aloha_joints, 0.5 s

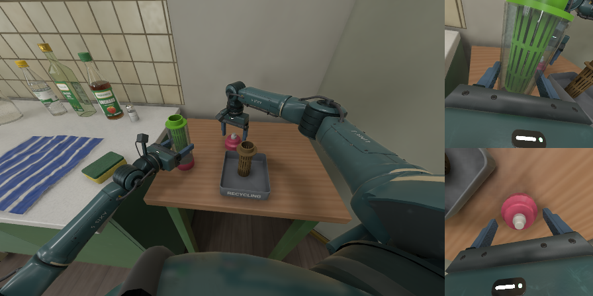R joints 83 33 -84 55 -97 89 -103, 605 -288 54, 0 -1 -100, 82 57 -1, 95. L joints 38 21 -51 94 -131 20 -6, 569 -55 110, 61 -78 -12, -79 -61 1, 72. Torso joints 493. Base. Head -22 41. Camera 108 -31 467, 70 -28 -66, -37 -93 0
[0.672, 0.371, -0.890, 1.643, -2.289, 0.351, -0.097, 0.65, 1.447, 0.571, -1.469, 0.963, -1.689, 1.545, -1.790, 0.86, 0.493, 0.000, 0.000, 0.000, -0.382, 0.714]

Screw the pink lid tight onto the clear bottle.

[0.672, 0.372, -0.890, 1.643, -2.288, 0.350, -0.097, 0.60, 1.384, 0.556, -1.482, 0.931, -1.705, 1.472, -1.803, 0.86, 0.493, 0.000, 0.000, 0.000, -0.382, 0.714]
